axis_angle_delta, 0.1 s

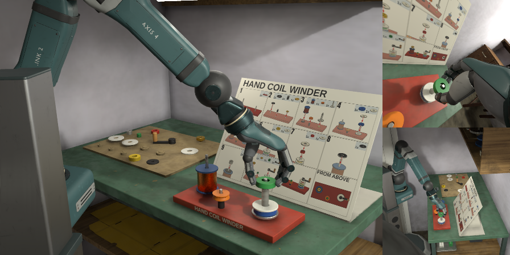R 113 -504 110, 0 0 -100, 8 -100 0, 38, tips 15 19 124, 24 72 126, 7 71 125. Base. Camera -767 -462 495, 95 13 -29, 13 -99 -4

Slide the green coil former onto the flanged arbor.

position: 0.0 0.0 -2.2; rotation: -0.86 0.36 -0.37 0.1; gripper: 2.3; thumb: 0.1 1.6 -0.3; index: -0.1 -0.9 -0.2; middle: 0.0 -0.8 -0.2
